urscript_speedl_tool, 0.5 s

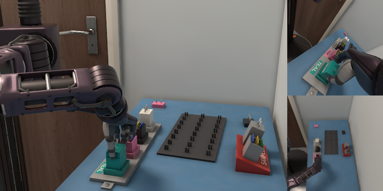R -68 337 680, 0 100 0, 24 0 97, 38, tips 13 13 104, 20 64 105, 5 64 104, -9 36 47, -18 35 43. Base. Camera 400, 0 29 96, 100 2 0

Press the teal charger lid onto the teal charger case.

speedl(in_tool([-0.002, -0.001, -0.017, 0.00, 0.00, 0.00]), a=5)
rq_move(184)
set_thumb([0.001, 0.004, -0.003])
set_index([0.000, -0.002, -0.001])
set_middle([0.000, -0.002, -0.001])
set_ring([0.000, 0.000, 0.000])
set_little([0.000, 0.000, 0.000])
set_base([0.000, 0.000, 0.000])
